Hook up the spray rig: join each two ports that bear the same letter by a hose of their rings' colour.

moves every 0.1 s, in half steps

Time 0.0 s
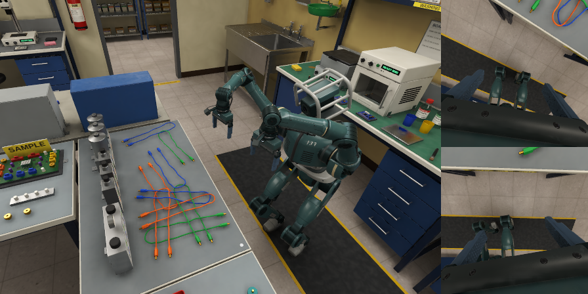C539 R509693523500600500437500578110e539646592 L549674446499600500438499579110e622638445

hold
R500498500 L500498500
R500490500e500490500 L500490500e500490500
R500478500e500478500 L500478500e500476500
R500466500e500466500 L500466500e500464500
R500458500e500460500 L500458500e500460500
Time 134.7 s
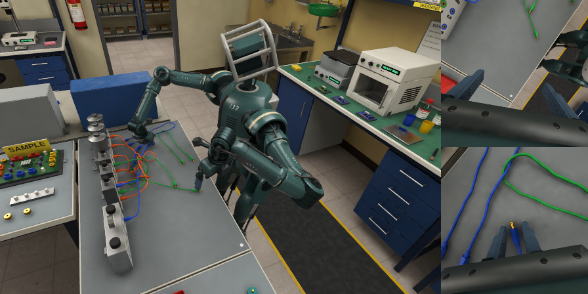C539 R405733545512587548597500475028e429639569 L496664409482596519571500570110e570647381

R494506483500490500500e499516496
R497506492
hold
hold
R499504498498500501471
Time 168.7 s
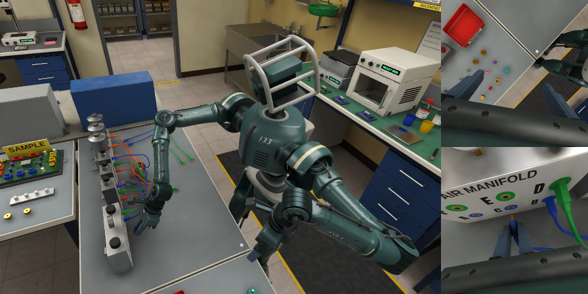C539 R424724393449583477460500592014e447648474 L534664349479596516560500580110e612646333

R478498491
R481500490
R481500490e503500490
R479500489499502503500e505498490
R469502486495498510500e503504490
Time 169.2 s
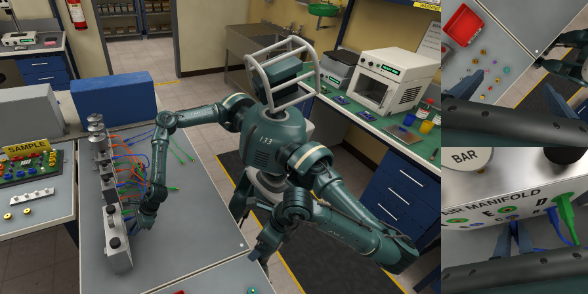C539 R420724392449583478460500592014e448649472 L534664349479596516560500580110e611647333

R465504485493498511500e502504495
R462500484499500498500e504508488
R459498481505506485500e509506478
R461500480499504496500
R467502485489500517500
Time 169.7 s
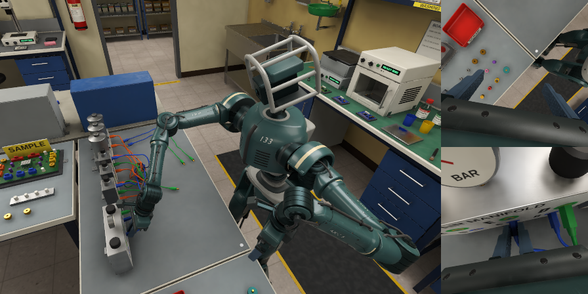C539 R419724391453586481461499592014e449649470 L535664349479596516560500580110e612647333

R481502490489498517500
R497500497492500507500
R499500498
R499500498
R499500498499500503500
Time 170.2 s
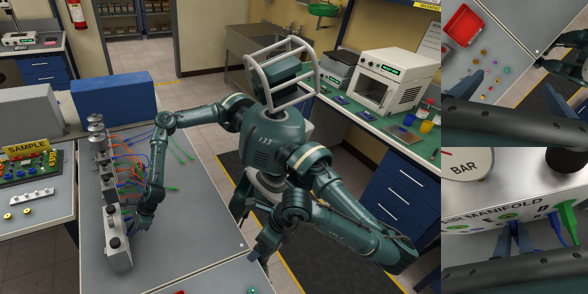C539 R419724391449583478460500592014e448649472 L534664349479596516560500580110e611647333

hold
hold
R501500497500500500513
hold
hold
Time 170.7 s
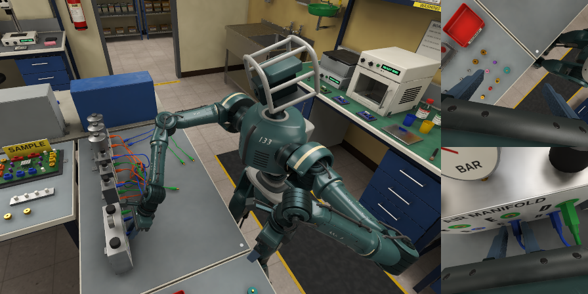C539 R419724390449583478460500592027e448649472 L534664349479596516560500580110e612647333

R501500502
R504488505
R512472508
R521448516499498498500
R527432526499494498500e489446540
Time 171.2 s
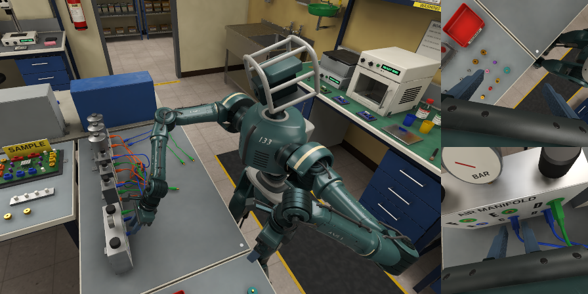C539 R422716393450583477459501591027e447645474 L534665348479596516560500580110e612647333

R529416543499484498500
R530414559502476499500
R532426576502466499500
R534446592501458497500
R537474606501452497500e504482650
